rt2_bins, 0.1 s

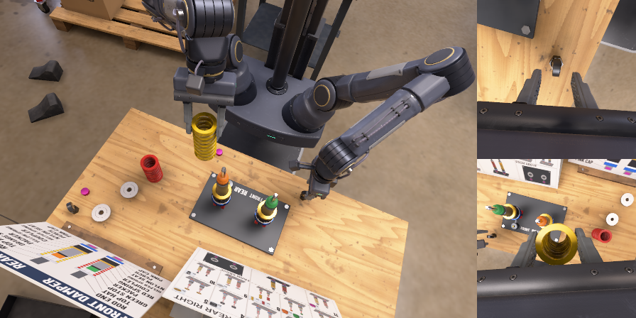R 500 -57 388, 34 12 -93, 33 -94 0, 51. L 379 239 74, 0 0 -100, -98 -18 0, 42. Base. Camera 799 99 916, -45 -11 -89, -39 92 8

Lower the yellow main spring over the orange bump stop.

0 132 141 128 127 128 125 159 128 128 128 128 128 128 157 128 128 128
